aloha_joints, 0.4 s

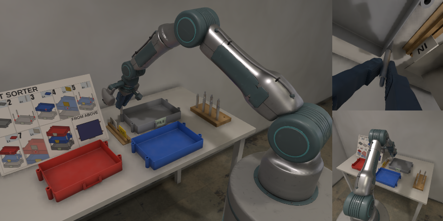R joints -28 53 77 1 20 -3, 725 373 873, 44 24 -87, -50 87 -1, 12. Torso joints 164. Camera -382 499 1465, 83 -27 -49, -31 -95 0
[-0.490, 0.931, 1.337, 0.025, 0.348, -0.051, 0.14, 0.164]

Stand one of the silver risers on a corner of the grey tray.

[-0.490, 0.932, 1.341, 0.025, 0.345, -0.051, 0.27, 0.164]
